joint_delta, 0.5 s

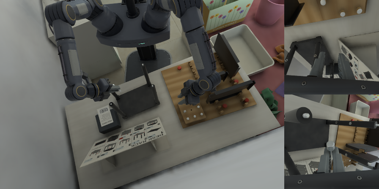R joints -18 55 -17 63 27 87 -35, 523 -30 281, -38 49 -79, -47 63 62, 5. L joints 4 48 -28 76 34 65 -127, 555 285 194, 7 -49 -87, 100 7 4, 26. Torso joints 580. Base. Camera 853 252 1092, -34 -17 -93, -5 98 -17

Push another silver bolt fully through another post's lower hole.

R579507560496411438121496 L646648548328542552478500
